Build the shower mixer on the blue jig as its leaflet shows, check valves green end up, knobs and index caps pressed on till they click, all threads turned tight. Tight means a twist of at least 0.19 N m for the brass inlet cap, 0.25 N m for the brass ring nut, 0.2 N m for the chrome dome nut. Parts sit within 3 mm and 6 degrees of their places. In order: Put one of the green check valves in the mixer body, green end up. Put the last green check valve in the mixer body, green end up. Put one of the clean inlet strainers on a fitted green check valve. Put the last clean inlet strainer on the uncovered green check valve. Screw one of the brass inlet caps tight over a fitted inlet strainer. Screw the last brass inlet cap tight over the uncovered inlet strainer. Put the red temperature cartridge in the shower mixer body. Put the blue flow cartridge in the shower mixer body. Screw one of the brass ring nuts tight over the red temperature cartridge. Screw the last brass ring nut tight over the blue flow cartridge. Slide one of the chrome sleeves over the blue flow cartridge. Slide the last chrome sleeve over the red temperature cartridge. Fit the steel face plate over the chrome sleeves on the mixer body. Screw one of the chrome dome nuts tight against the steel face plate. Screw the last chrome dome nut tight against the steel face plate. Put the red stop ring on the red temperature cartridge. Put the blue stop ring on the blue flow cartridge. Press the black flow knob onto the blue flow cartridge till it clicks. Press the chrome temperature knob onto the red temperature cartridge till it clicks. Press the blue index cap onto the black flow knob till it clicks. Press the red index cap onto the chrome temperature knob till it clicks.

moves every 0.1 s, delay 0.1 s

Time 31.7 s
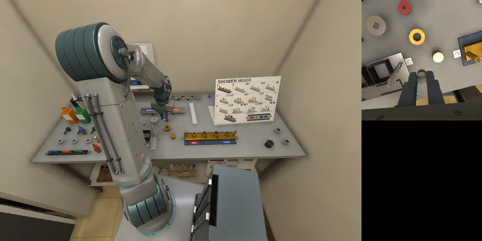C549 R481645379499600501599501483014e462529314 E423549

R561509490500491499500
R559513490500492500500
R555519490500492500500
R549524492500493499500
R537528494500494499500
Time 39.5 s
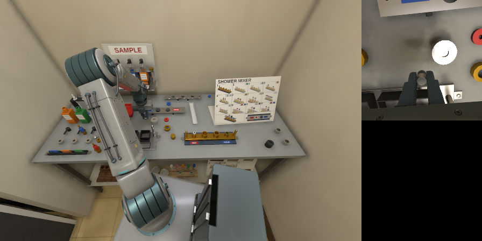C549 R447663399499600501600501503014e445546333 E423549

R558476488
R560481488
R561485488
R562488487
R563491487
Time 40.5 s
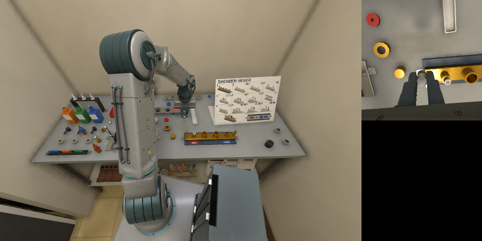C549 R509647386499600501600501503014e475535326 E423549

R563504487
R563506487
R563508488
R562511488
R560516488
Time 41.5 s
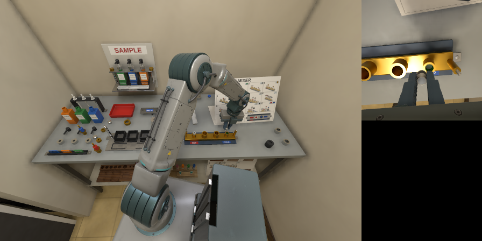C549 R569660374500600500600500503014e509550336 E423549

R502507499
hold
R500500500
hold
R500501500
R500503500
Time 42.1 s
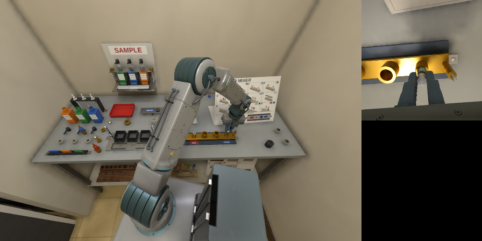C549 R571664374500600500600500503014e511553337 E423549

R500506500
R500508500
R500509500
R500508500
R500507499
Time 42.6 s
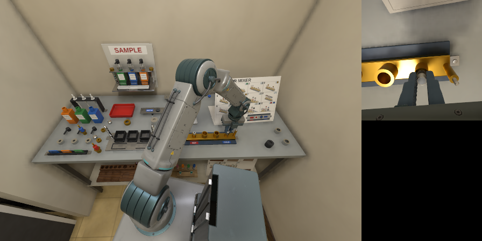C549 R571667374500600500600500503014e512554338 E423549

hold
hold
hold
R499500501500500500513
hold
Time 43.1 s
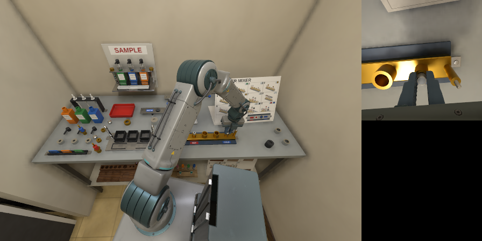C549 R571669374500600500600500503014e513555339 E423549

R500500500
hold
hold
hold
R500494500
R499487501
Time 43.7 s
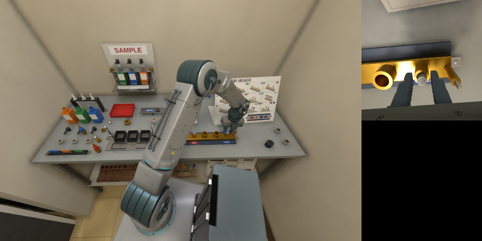C549 R571669374500600500600500503027e513555339 E423549

R495479504502502500500
R489476507503505500527
R479475514506510500500
R469477521509514499500
R463482526511517498500
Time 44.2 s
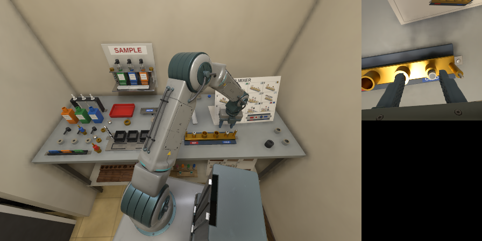C549 R565658378500600507600500493054e507549335 E423549

R460485528512519498500
R459489529512520497500e464485494
R459491528512520496500e462488496
R460493528512520495500
R461494528512520494500
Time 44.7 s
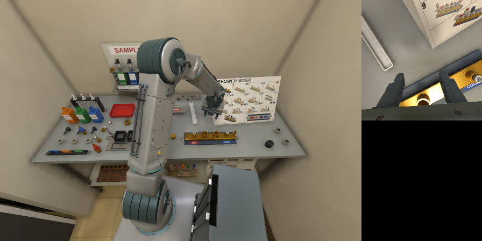C549 R544651393512596526591500459054e490540331 E423549

R461496528511519493500
R460497528510519493500
R461499527509520492500
R462500526509520491500
R465500523508517491500
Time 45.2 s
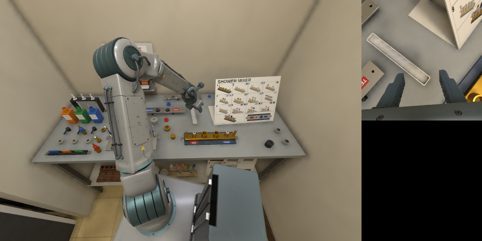C549 R524650407535587535571500429054e462542334 E423549

R471500519507514493500
R481502513504510495500
R488503508502506497500
R495502503501503498500
hold
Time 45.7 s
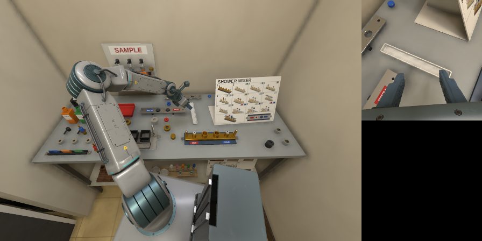C549 R512651414550580534556501417054e433559338 E423549

hold
hold
R498502497499497501500
R496504493498494503500
R492507487496490505500
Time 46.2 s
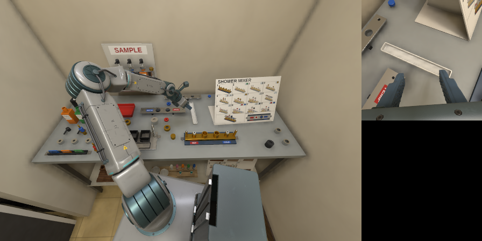C549 R512651414549580534557500418054e432559338 E423549

R488510481494486507500
R483514475491481509500
R480516470489478510500
R479516468488476510500
R478516467487475510500
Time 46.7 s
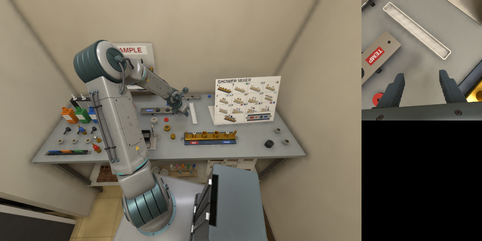C549 R504658402526591534580499440054e452543332 E423549

R479517466486475509500e531490494
R480518466485475507500e519496499
R479518466485476505500e512500503
R482518466485477504500e507503505
R485518470486480503500e502506507
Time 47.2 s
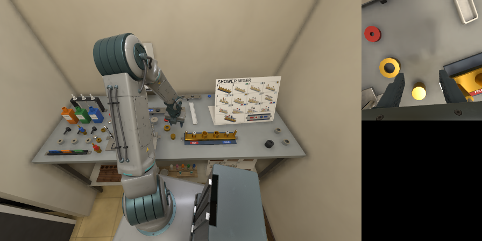C549 R493667384503599516598500480054e467538330 E423549

R488517475488483501500
R492513484492489500500
R495510491496494500500
R498506496
R500502498499499500500
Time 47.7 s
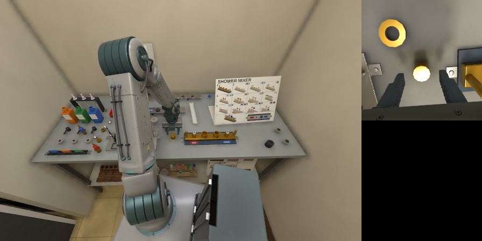C549 R489674375500600501600500503054e467540333 E423549

hold
hold
R500506501
R500513501
R500515500
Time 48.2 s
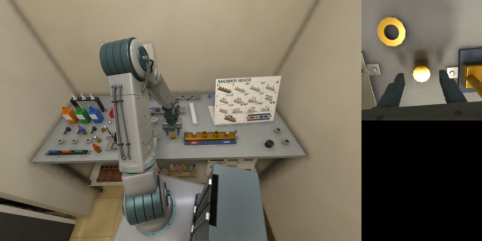C549 R489675375500600500600500503054e467541334 E423549

R500513500
R499510500
R500508500
R500504500
R500501500
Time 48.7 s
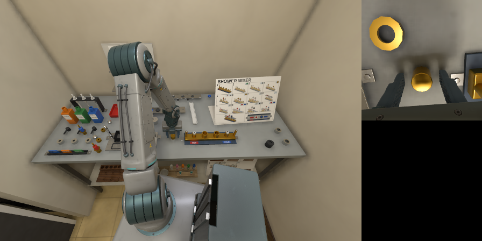C549 R489681375500600500600500503054e468545339 E423549

hold
R500500500500500500460
R500500500500500500460
R500500500500500500460
R500500500500500500490
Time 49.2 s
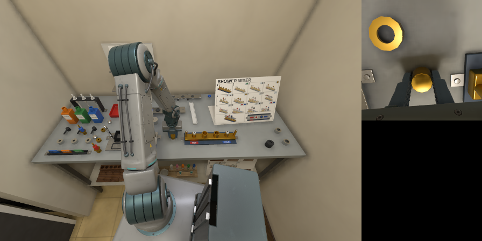C549 R489681375500600500600500503031e468545339 E423549

R500500500500500500490
R500500500500500500490
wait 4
R500493500
R500485500500499500500
R503474499500493500500
R506465498500486500500
R511461499500474500500
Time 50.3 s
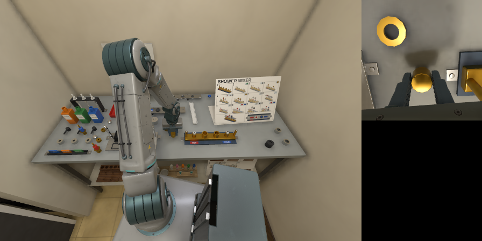C549 R490674375500600500600500510031e468542335 E423549

R515463499500464500500
R518468499500457500500
R519474498500454500500
R519479498500453500500
R520483499500452500500
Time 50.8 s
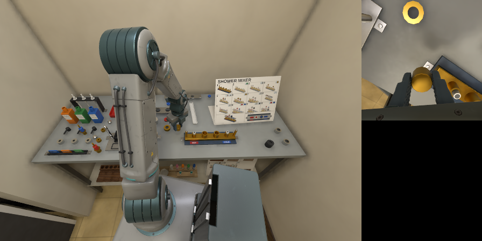C549 R498657374500600501569499572031e476532321 E423549

R520486499500451500500
R520489498500451500500
R520492498500451500500
R521495499500450500500
R521500499500450500500
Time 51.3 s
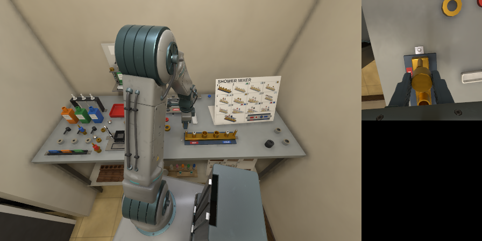C549 R508651373500600500488500599031e486529316 E423549

R521504498500450500500
R520510498501451500500
R519516499501453500500e528508504
R515524499500462500500e533512507
R512529499500472500500e534515509
